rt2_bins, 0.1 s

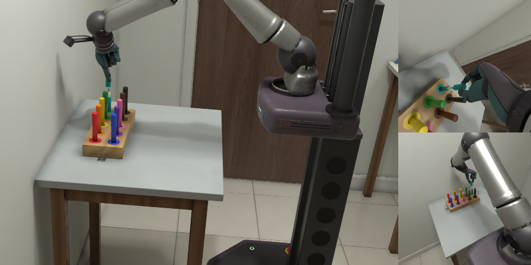R 643 -144 167, -23 -6 -97, 26 -97 0, 4, tips 15 33 125, 16 59 126, 7 45 63, -10 43 56, -22 42 51. Base. Camera 344 1515 790, -1 -90 -44, -100 -3 8

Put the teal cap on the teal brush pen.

0 128 128 122 124 128 128 255 128 128 128 128 128 128 128 128 128 128 128 128 128 128 128 128 128 128
